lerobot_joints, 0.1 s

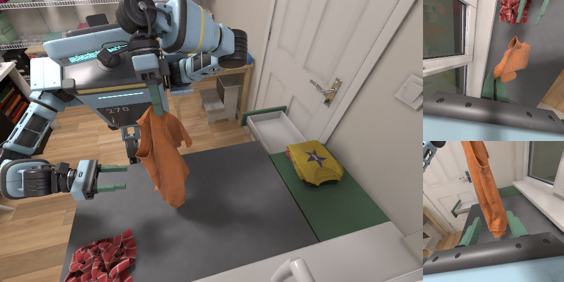R joints 87 33 -53 101 -65 48 -46, 518 9 1035, 1 98 -22, 100 0 1, 56. L joints 156 33 -81 96 98 -105 -26, 502 164 1254, 49 4 -87, -87 0 -49, 3. Torso joints 384. Base. Camera 906 203 1553, -67 15 -73, 22 97 0
{"right_j1.pos": 87.3, "right_j2.pos": 33.3, "right_j3.pos": -52.9, "right_j4.pos": 101.1, "right_j5.pos": -65.0, "right_j6.pos": 48.3, "right_j7.pos": -46.3, "right_grip.pos": 51, "left_j1.pos": 156.3, "left_j2.pos": 33.5, "left_j3.pos": -81.3, "left_j4.pos": 96.3, "left_j5.pos": 97.6, "left_j6.pos": -104.7, "left_j7.pos": -26.1, "left_grip.pos": 2, "t1.pos": 384.1, "forward.pos": 0.0, "left.pos": 0.0, "turn_left.pos": 0.0}

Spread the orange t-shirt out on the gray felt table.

{"right_j1.pos": 87.3, "right_j2.pos": 33.3, "right_j3.pos": -52.8, "right_j4.pos": 101.1, "right_j5.pos": -65.0, "right_j6.pos": 48.3, "right_j7.pos": -46.3, "right_grip.pos": 51, "left_j1.pos": 156.3, "left_j2.pos": 33.5, "left_j3.pos": -81.3, "left_j4.pos": 96.3, "left_j5.pos": 97.6, "left_j6.pos": -104.7, "left_j7.pos": -26.1, "left_grip.pos": 4, "t1.pos": 384.1, "forward.pos": 0.1, "left.pos": 0.0, "turn_left.pos": 0.0}
